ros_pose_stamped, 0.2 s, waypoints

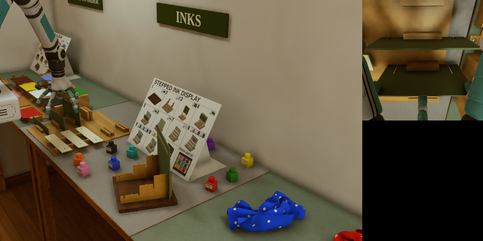R 445 336 956, 2 0 -100, 78 63 2, 158, tips 0 -118 127, 110 -36 130, 53 73 147, -34 47 147, -85 -28 146. Base. Camera -112 -1412 1617, 53 75 -38, 82 -57 0
pose: {position: {x: 0.4450, y: 0.3358, z: 0.9556}, orientation: {x: 0.433, y: 0.901, z: 0.004, w: 0.010}}
gripper: {position: 0.1581}
thumb: {thumb_x: 0.0000, thumb_y: -0.1185, thumb_z: 0.1272}
index: {index_x: 0.1104, index_y: -0.0359, index_z: 0.1301}
middle: {middle_x: 0.0529, middle_y: 0.0726, middle_z: 0.1468}
ring: {ring_x: -0.0338, ring_y: 0.0466, ring_z: 0.1466}
little: {little_x: -0.0854, little_y: -0.0278, little_z: 0.1462}
base: {forward: 0.0000, left: 0.0000, turn_left: 0.000}

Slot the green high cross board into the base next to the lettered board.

pose: {position: {x: 0.4477, y: 0.3352, z: 0.9474}, orientation: {x: 0.433, y: 0.901, z: 0.005, w: 0.010}}
thumb: {thumb_x: 0.0000, thumb_y: -0.1184, thumb_z: 0.1263}
index: {index_x: 0.1117, index_y: -0.0362, index_z: 0.1288}
middle: {middle_x: 0.0525, middle_y: 0.0724, middle_z: 0.1469}
ring: {ring_x: -0.0332, ring_y: 0.0462, ring_z: 0.1464}
little: {little_x: -0.0855, little_y: -0.0279, little_z: 0.1461}
base: {forward: 0.0000, left: 0.0001, turn_left: 0.000}
